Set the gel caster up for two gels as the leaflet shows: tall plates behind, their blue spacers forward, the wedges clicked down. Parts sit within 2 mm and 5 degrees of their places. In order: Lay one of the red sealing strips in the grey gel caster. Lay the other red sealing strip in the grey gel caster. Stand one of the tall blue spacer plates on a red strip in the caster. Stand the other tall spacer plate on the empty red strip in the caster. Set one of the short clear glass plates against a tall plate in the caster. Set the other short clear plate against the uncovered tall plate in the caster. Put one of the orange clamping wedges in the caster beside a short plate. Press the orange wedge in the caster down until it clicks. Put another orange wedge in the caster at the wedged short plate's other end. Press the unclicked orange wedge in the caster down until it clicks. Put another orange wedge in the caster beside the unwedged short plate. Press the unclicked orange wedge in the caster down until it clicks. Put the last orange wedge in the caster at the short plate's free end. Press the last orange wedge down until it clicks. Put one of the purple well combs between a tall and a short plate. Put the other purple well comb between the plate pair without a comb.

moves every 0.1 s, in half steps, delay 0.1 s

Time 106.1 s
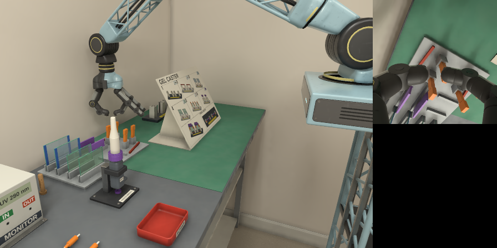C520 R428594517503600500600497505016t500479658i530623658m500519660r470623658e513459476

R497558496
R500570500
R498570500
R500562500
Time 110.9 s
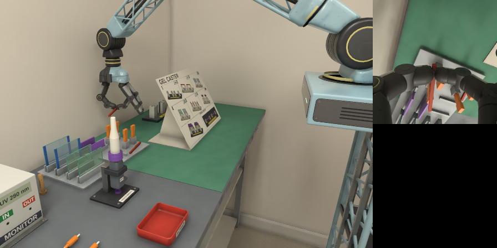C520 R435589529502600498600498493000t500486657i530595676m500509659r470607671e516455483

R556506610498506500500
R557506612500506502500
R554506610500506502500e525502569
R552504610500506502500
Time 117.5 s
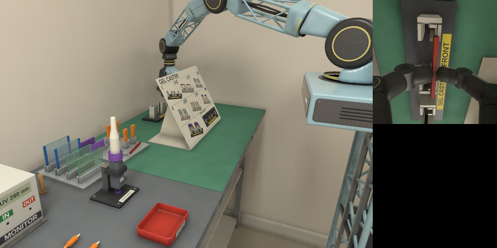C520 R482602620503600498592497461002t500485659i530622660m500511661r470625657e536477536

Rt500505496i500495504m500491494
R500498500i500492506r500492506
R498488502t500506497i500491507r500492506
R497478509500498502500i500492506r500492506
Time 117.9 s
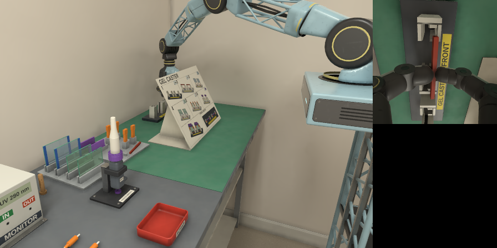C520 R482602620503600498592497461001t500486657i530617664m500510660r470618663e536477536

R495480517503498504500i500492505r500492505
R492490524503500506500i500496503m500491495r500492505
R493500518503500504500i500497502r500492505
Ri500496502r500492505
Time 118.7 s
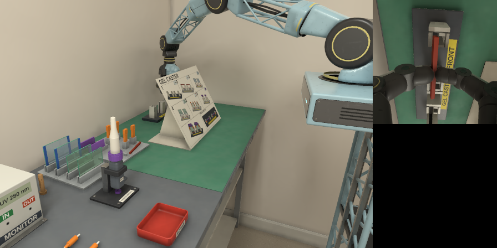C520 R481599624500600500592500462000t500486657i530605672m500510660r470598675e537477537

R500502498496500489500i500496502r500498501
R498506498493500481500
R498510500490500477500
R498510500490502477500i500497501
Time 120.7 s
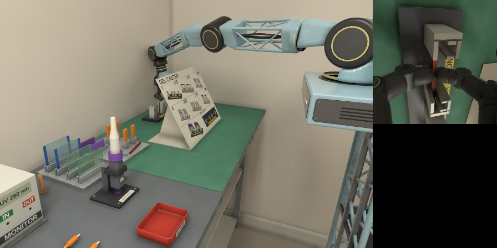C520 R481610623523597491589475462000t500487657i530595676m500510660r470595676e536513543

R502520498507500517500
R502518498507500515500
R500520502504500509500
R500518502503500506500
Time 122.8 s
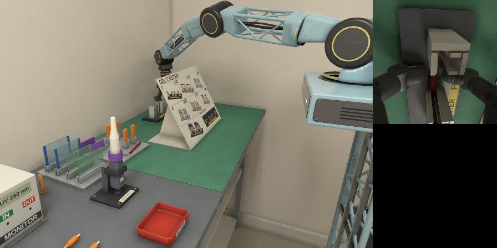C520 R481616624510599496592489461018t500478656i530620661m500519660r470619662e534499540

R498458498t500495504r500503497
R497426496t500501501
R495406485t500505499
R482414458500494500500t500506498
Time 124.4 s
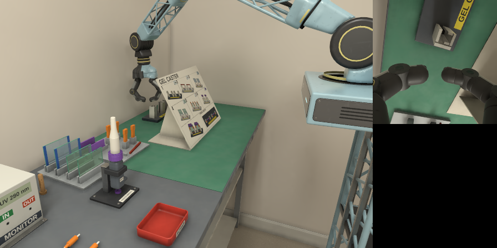C520 R457593569508600498599492488017t500479658i530625657m500519660r470624657e522460505

R453494395498484500500
R454496394498484502500
R456496394500484502500
R464496393500484502500e492482447
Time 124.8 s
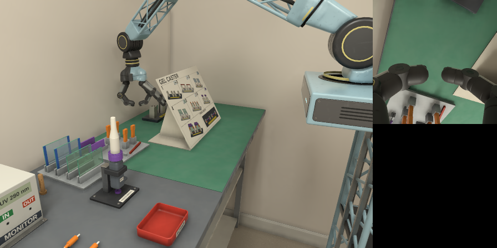C520 R446593545507600499600493500017t500479658i530625657m500519660r470624657e518455490

R470496392500484502500e497478448
R484496389500484502500e501472447
R494494385500482502500
R508494385500482502500
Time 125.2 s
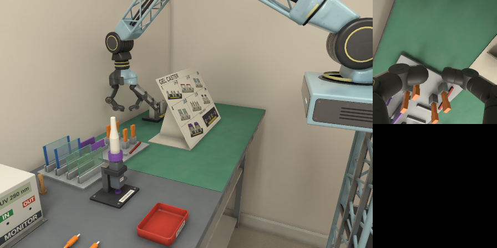C520 R441592523505600500599495512017t500479658i530625657m500519660r470624657e518450479

R520494389500482500500
R533494392498482500500
R544496396498484500500
R554496403500484502500
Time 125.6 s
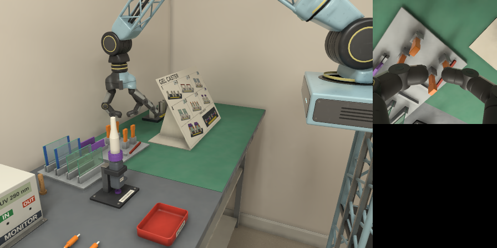C520 R446591501504600501597496525017t500479658i530625657m500519660r470624657e522441468

R552500417500486502500
R539510444500490500500
R521520472
R506516491
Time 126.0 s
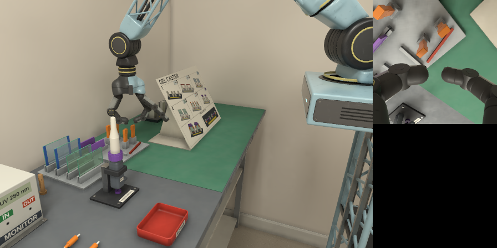C520 R455592486503600502595497532017t500479658i530625657m500519660r470624657e525435461

hold
R500498500
hold
hold
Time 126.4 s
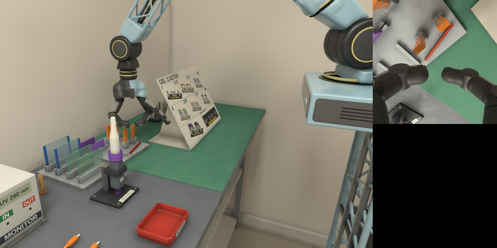C520 R456593486503600501595496532017t500479658i530625657m500519660r470624657e525436461

R502510500
R504526497500502498500
R504546497502504498500
R500560498e473538507
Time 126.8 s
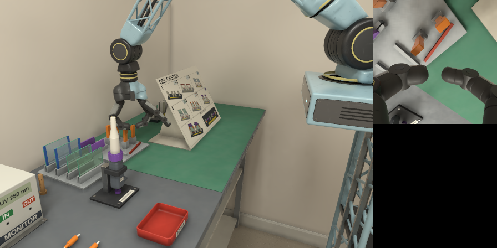C520 R456596485504600501595496532017t500479658i530625657m500519660r470624657e524437461

R500564500e472540513
R501564504e474540513
R500554502e477536506
R502546498e482530503
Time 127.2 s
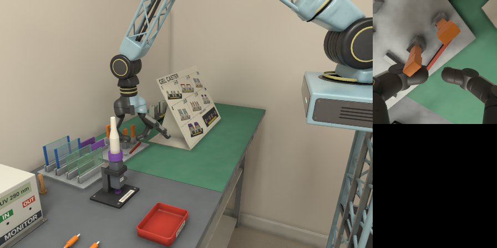C520 R456610485505600502595495531017t500479658i530625657m500519660r470624657e517447463

R500536500e486524502
R502532502e489522504
R500522500e492514503
Re496506501
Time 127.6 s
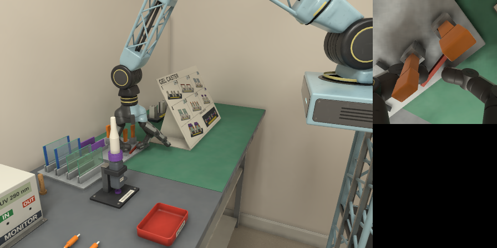C520 R456617485505600502595495531016t500479658i530625657m500519660r470624657e515452463

hold
hold
hold
hold
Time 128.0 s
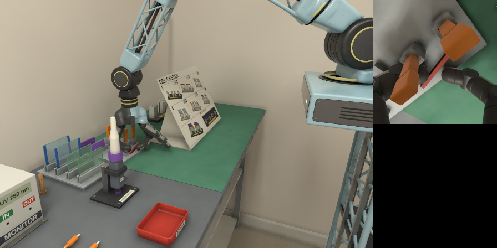C520 R456617485504600502595495531016t500480658i530625657m500519660r470624657e514452463

hold
hold
hold
hold
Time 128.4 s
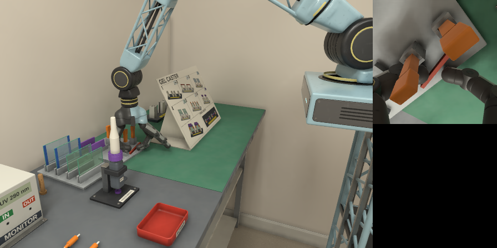C520 R456617485504600502595495531016t500480658i530625657m500519660r470624657e514452463

Rt500502500m500497500
Rt500504500m500495500
R500502500
Rt500504500m500495500
Rt500503500m500495500
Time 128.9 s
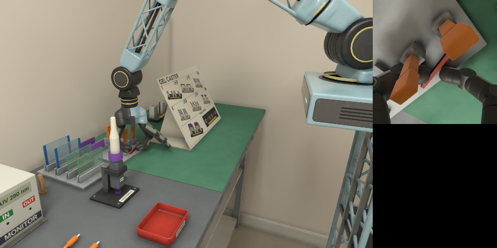C520 R456617485504600502595495531009t500482658i530625657m500515660r470624657e514452463

Rt500499500m500499499
Rt500501499i500498502m500495497r500497503
Rt500503497i500494506m500492495r500494505
Rt500505497i500491508m500491495r500493506
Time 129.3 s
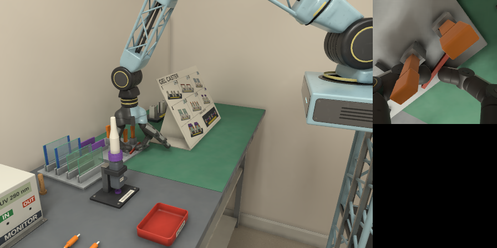C520 R456617485504600502595495531007t500483658i530624657m500513660r470624657e514452463

Ri500492507m500492496r500492506
Rt500505498i500492506r500492506
Ri500492506r500492506
Ri500494504m500492496r500492505
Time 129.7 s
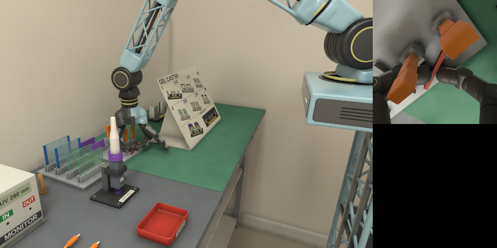C520 R456617485504600502595495530005t500484657i530612667m500512659r470614665e514452463

Rt500505498r500492505
Rm500491496r500492505
Rt500505498i500502499r500492505
R504496499500502500500r500492504
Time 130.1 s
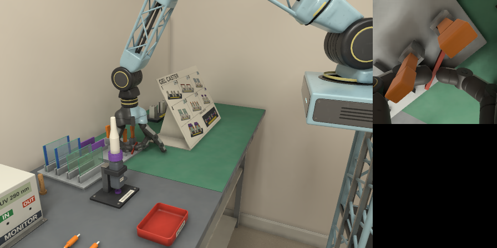C520 R456617485504600502595495530004t500484657i530604673m500511659r470605671e514452463

R511488496500510500500r500492504
R517476491500520500500
R519462491500526500500
R517442493500524500500t500505498m500492496r500498501
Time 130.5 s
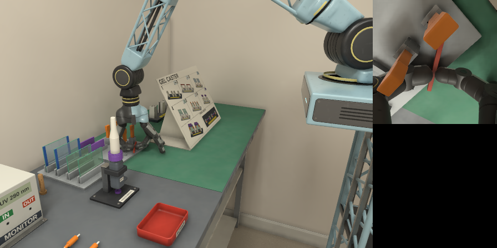C520 R458614484504600501598495521001t500485657i530608670m500509659r470596676e517448461

R509414496500522500500
R497400507500518500500
R476402527500518498500t500506498m500492496
R457428553500516498500
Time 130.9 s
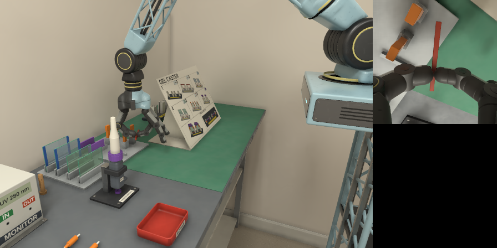C520 R460600484504600501600496508000t500486657i530608670m500509659r470595676e523438457

R437462576500512500500
R429490592500510500500e473542552
R431500600500508500500
R440502606500510502500t500503498i500501499m500494497r500502499
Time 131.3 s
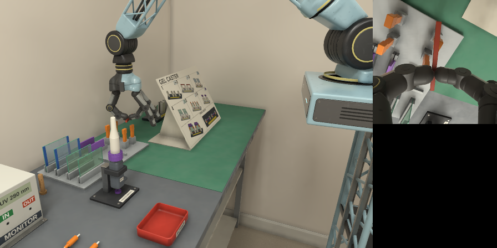C520 R447590499505600500600495498000t500486658i530608670m500510659r470595676e520443466

R453500610501510504500t500502499i500504497m500495498r500508496
R470502613501510504500i500506496r500511495
R491504618501510504500i500503497r500510494
R513506618501510504500i500502498m500495497r500507496
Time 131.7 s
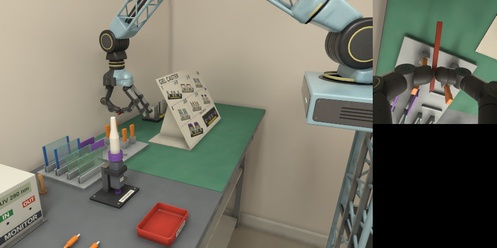C520 R438590521504600500600496491000t500486658i530612667m500510660r470604672e517452478

R531504616501510504500
R543506612500510502500i500498501r500503498
R549506611500510502500
R550506609500510502500e522506567
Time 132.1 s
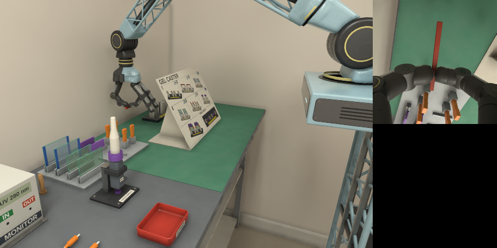C520 R444592544502600500599498484000t500486658i530611667m500510660r470609669e519455490

R552506608500510502500
R554508608500510502500
R556510608500510502500
R556508606502510502500
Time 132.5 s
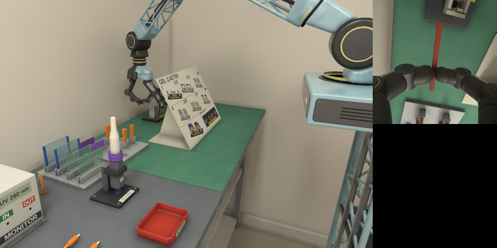C520 R455593566501600500597499477000t500486658i530610668m500510660r470609668e523457504

R555508602502508502500
R543514582500506502500
R528524552500504500500
R512526524
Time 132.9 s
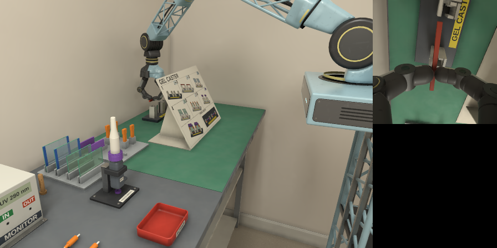C520 R464595585500600500596500472000t500486658i530610668m500510660r470609668e527461514

hold
hold
R500498500
hold
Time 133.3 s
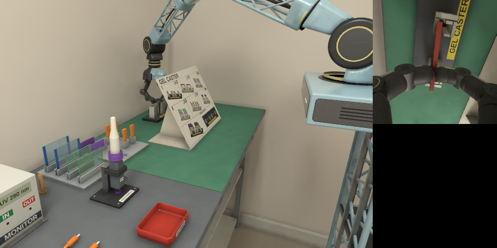C520 R465598587500600500596500472000t500486658i530610668m500510660r470609668e526462514

R500502500500502500500
R500506498499506496500
R500514498498510490500
R496522499498508490500
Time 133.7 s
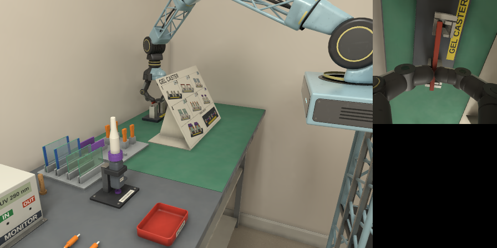C520 R465599587502600500595498469000t500486658i530610668m500510660r470609668e525465514

R498524500
R500524502
R502528500
R500534500
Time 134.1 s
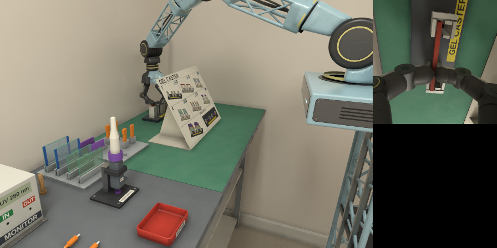C520 R465604587506600499594494467000t500486658i530610668m500510660r470609668e523470515

R500532500
R500522500
hold
hold
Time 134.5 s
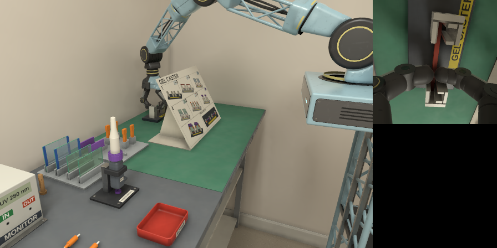C520 R465610586505600499594494467000t500486658i530610668m500510660r470609668e522473515

hold
hold
R502516500503500504500
R502530500503500506500
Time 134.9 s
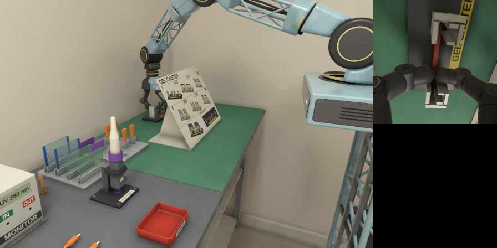C520 R465609586505600499594495467000t500486658i530610668m500510660r470609668e522472515

R502534500503500506500e504508513
R500526502501500504500e504508511
R502514500501500504500e503502508
hold
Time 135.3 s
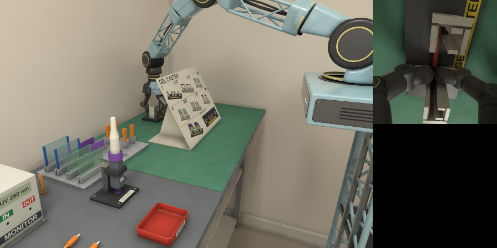C520 R465615587502600501594499467000t500486658i530610668m500509659r470609668e523474517

R500502498
hold
hold
Rt500501499m500497499
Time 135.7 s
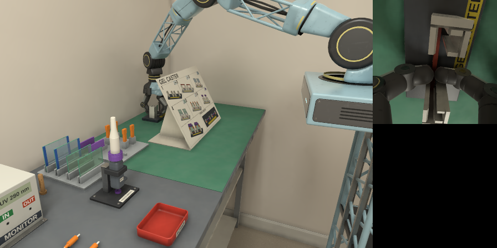C520 R465616587501600501594499467000t500486658i530610668m500509659r470609668e523474517

Rt500500499m500499500
Rt500499500m500501500
Rt500499500
Rt500499500m500502500
Rt500498500m500502500
Rt500494500i500501499m500506500r500501499
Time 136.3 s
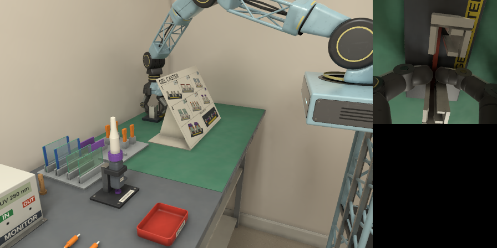C520 R465616586501600501594499467003t500484658i530610668m500511659r470609668e523474517

Rt500492501i500508495m500508501r500508495
Rt500495500i500511492m500506501r500511492
Rt500498500i500511492r500511492
Ri500507494r500508494
